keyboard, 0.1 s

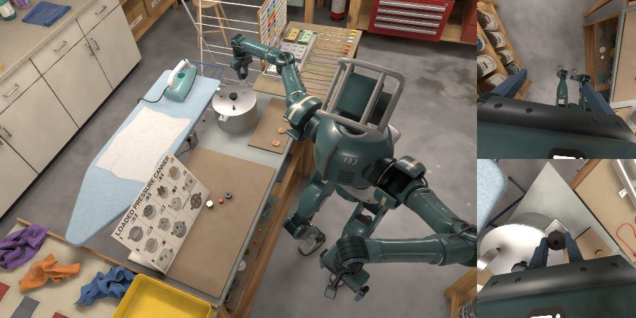R -106 1214 1477, 1 100 0, 84 -1 55, 32. L 175 986 308, 0 100 1, -65 0 76, 110. Base. Camera 1409, -9 79 60, 99 11 0

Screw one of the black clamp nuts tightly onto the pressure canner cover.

R> f6 s1 x8
